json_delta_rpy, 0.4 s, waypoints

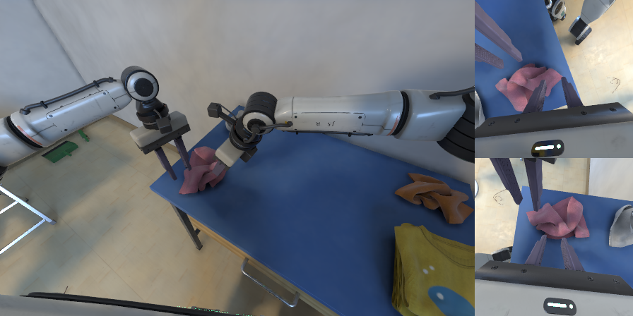R 488 90 885, 20 37 -90, 88 -47 1, 39. L 461 213 882, -11 -13 -99, -77 64 0, 40. Base. Head 6 49. Camera 148 8 1317, 66 7 -75, 10 -99 0

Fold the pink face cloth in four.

{"right": {"position": {"x": 11.8, "y": -1.6, "z": -1.4}, "rotation": {"roll": 0.0, "pitch": 0.0, "yaw": -1.5}}, "left": {"position": {"x": 15.0, "y": 3.0, "z": -1.3}, "rotation": {"roll": 0.5, "pitch": -0.2, "yaw": 4.2}}, "base": {"forward": 0.1, "left": 0.0, "turn_left": 0.0}, "head": {"pan": -0.1, "tilt": 0.0}}
